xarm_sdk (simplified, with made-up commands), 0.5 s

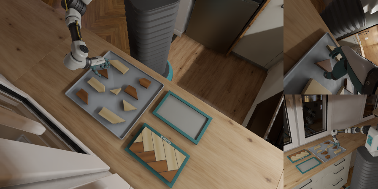R 311 -466 33, 23 18 -96, -56 83 2, 60, tips 15 10 124, 24 84 126, 6 84 125, -10 40 66, -22 39 60. Base. Camera 891 -447 851, -38 15 -91, 39 92 -1
arm.set_servo_cartesian([310.6, -466.0, 33.2, 178.9, 17.1, -146.3])
arm.set_gripper_position(528)
arm.move_thumb(15.2, 9.7, 124.4)
arm.move_index(23.7, 84.4, 125.6)
arm.move_middle(6.2, 84.1, 125.4)
arm.move_ring(-9.7, 39.9, 65.7)
arm.move_little(-21.7, 39.0, 60.0)
base.move(0.0, 0.0, 0.0)

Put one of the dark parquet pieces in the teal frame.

arm.set_servo_cartesian([311.1, -466.5, 22.5, 179.1, 17.0, -146.3])
arm.set_gripper_position(390)
arm.move_thumb(15.3, 17.1, 124.4)
arm.move_index(23.7, 75.5, 125.7)
arm.move_middle(6.2, 74.5, 125.4)
arm.move_ring(-9.8, 40.0, 66.3)
arm.move_little(-21.1, 39.2, 59.6)
base.move(-0.1, -0.1, 0.0)
